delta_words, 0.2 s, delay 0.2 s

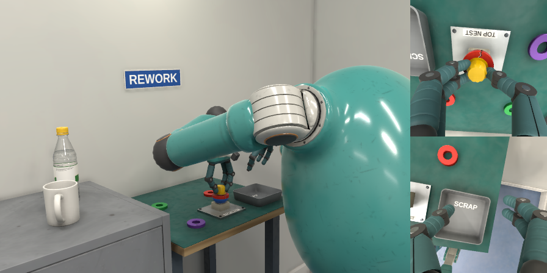R 175 340 1372, -31 90 30, 56 -8 82, 76, tips 0 -47 145, 12 46 147, -12 46 147. L 37 385 1229, 1 100 1, -72 2 -69, 20, tips 0 17 145, 12 -20 147, -12 -18 147. Base. Camera 1264, 0 17 99, 100 3 0

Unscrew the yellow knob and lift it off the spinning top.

R right 0 close 1t500499501i500500500m500500500 L right 1 cw 4 open 4t500502500i500498500m500498500 B500500500
